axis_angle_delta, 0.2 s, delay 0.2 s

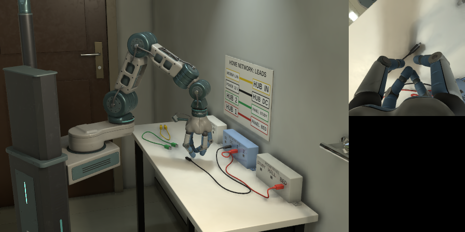R 338 -353 48, 2 4 -100, 94 -34 0, 21, tips 0 -20 157, 35 0 157, 0 20 157, 7 0 143. Base. Camera -942 -1349 666, 72 63 -28, 66 -75 0

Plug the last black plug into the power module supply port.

position: 0.0 0.0 0.0; gripper: 1.7; thumb: 0.0 0.2 0.0; index: 1.3 0.0 0.0; middle: 0.0 -0.2 0.0; ring: 0.0 0.0 -0.1
base: 0.0 0.0 0.0
